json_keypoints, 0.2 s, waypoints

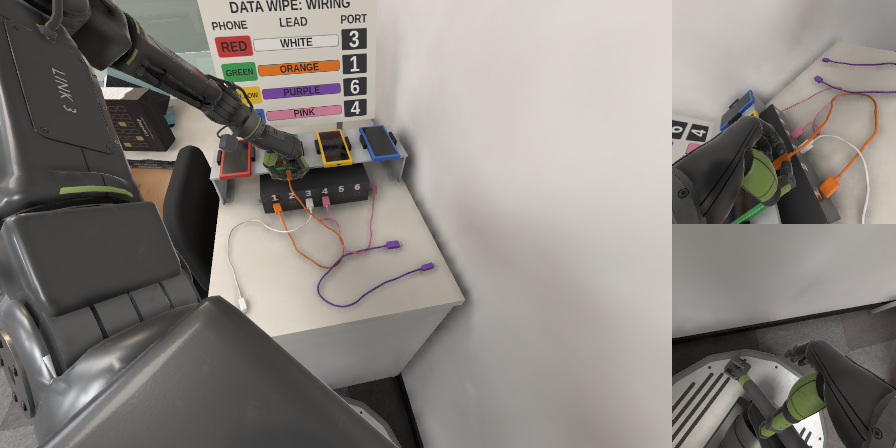R 43 -219 411, 13 57 -81, 9 -82 -57, 96, tips 15 -12 123, 21 106 124, 4 106 125, -13 107 122, -28 104 102. L 431 445 990, 3 -2 -100, -69 72 -3, 2, tips 18 -33 107, 19 -56 109, 7 -45 63, -10 -42 56, -22 -42 51. Base. Head 37 50. Camera 82 48 1434, 52 38 -77, 60 -80 0
{"right": {"points": [28.0, -287.6, 508.4, 37.9, -171.2, 444.2, 48.3, -266.2, 378.4], "thumb": [15.0, -12.1, 123.1], "index": [21.1, 105.7, 124.2], "middle": [4.0, 106.4, 125.3], "ring": [-12.5, 106.7, 121.6], "little": [-28.1, 104.4, 102.2]}, "left": {"points": [427.4, 447.6, 1109.5, 423.0, 453.5, 989.2, 438.5, 437.3, 989.9], "thumb": [18.3, -33.0, 107.3], "index": [19.0, -56.1, 108.6], "middle": [6.6, -44.8, 62.9], "ring": [-10.4, -42.3, 55.9], "little": [-22.0, -41.6, 51.2]}, "base": [0.0, 0.0, 0.000], "head": [0.639, 0.873]}

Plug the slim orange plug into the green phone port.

{"right": {"points": [28.0, -287.4, 508.6, 38.0, -171.1, 444.3, 48.4, -266.1, 378.6], "thumb": [14.9, -12.0, 123.1], "index": [21.1, 105.6, 124.3], "ring": [-12.6, 106.7, 121.6]}, "left": {"points": [428.6, 449.3, 1108.1, 425.0, 454.3, 987.8, 438.8, 439.8, 988.4], "thumb": [19.9, -50.6, 95.7], "index": [22.6, -36.2, 94.3], "middle": [6.6, -44.3, 63.1], "ring": [-10.6, -42.5, 55.6], "little": [-21.4, -41.0, 51.3]}, "base": [0.1, 0.1, 0.000]}
